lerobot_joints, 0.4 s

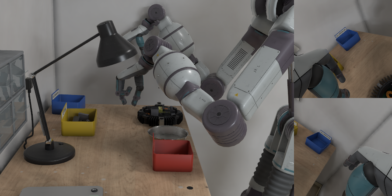R joints 33 11 11 116 17 -107 -9, 645 -320 208, 0 0 -100, 99 10 0, 119, tips 21 -14 152, 30 130 154, 6 130 155. L joints 40 30 -45 119 23 -89 42, 604 50 107, 1 0 -100, -98 19 -1, 8, tips 21 -38 153, 23 -79 155, 8 -54 93. Torso joints 569. Base. Camera 396 1662 567, 8 -96 -27, -100 -9 3
{"right_j1.pos": 33.2, "right_j2.pos": 10.8, "right_j3.pos": 10.7, "right_j4.pos": 115.7, "right_j5.pos": 16.5, "right_j6.pos": -107.1, "right_j7.pos": -8.7, "right_grip.pos": 100, "right_thumb_x.pos": 21.3, "right_thumb_y.pos": -13.6, "right_thumb_z.pos": 151.9, "right_index_x.pos": 30.0, "right_index_y.pos": 129.6, "right_index_z.pos": 153.6, "right_middle_x.pos": 5.7, "right_middle_y.pos": 130.2, "right_middle_z.pos": 154.5, "left_j1.pos": 40.4, "left_j2.pos": 30.2, "left_j3.pos": -44.9, "left_j4.pos": 118.5, "left_j5.pos": 22.8, "left_j6.pos": -88.7, "left_j7.pos": 42.2, "left_grip.pos": 7, "left_thumb_x.pos": 21.3, "left_thumb_y.pos": -38.0, "left_thumb_z.pos": 153.2, "left_index_x.pos": 23.5, "left_index_y.pos": -78.5, "left_index_z.pos": 154.9, "left_middle_x.pos": 8.3, "left_middle_y.pos": -54.2, "left_middle_z.pos": 92.5, "t1.pos": 568.7, "forward.pos": 0.0, "left.pos": 0.0, "turn_left.pos": 0.0}

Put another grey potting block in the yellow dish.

{"right_j1.pos": 33.1, "right_j2.pos": 10.8, "right_j3.pos": 10.7, "right_j4.pos": 115.6, "right_j5.pos": 16.5, "right_j6.pos": -107.0, "right_j7.pos": -8.7, "right_grip.pos": 100, "right_thumb_x.pos": 21.2, "right_thumb_y.pos": -13.5, "right_thumb_z.pos": 151.9, "right_index_x.pos": 30.0, "right_index_y.pos": 129.5, "right_index_z.pos": 153.6, "right_middle_x.pos": 5.7, "right_middle_y.pos": 130.2, "right_middle_z.pos": 154.5, "left_j1.pos": 40.1, "left_j2.pos": 32.0, "left_j3.pos": -47.5, "left_j4.pos": 122.5, "left_j5.pos": 30.9, "left_j6.pos": -83.4, "left_j7.pos": 31.6, "left_grip.pos": 7, "left_thumb_x.pos": 21.0, "left_thumb_y.pos": -37.4, "left_thumb_z.pos": 153.2, "left_index_x.pos": 23.2, "left_index_y.pos": -78.4, "left_index_z.pos": 154.3, "left_middle_x.pos": 8.0, "left_middle_y.pos": -54.3, "left_middle_z.pos": 92.2, "t1.pos": 568.7, "forward.pos": -0.1, "left.pos": -0.1, "turn_left.pos": 0.0}
